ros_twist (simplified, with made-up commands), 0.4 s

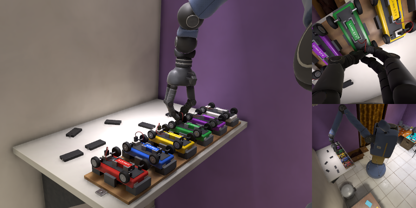R 236 -836 888, 5 6 -100, 94 33 7, 0, tips 0 -10 175, 15 13 178, -15 0 174. Base. Camera 356 109 1231, -4 -95 -31, -100 3 3

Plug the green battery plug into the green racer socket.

twist: {linear: {x: -0.006, y: -0.005, z: -0.005}, angular: {x: 0.13, y: -0.10, z: -0.12}}
gripper: {position: 0.000}
thumb: {thumb_x: 0.000, thumb_y: 0.005, thumb_z: -0.003}
index: {index_x: 0.000, index_y: -0.005, index_z: -0.005}
middle: {middle_x: 0.000, middle_y: -0.003, middle_z: -0.003}
cmd_vel: {linear: {x: 0.000, y: 0.000}, angular: {z: 0.000}}
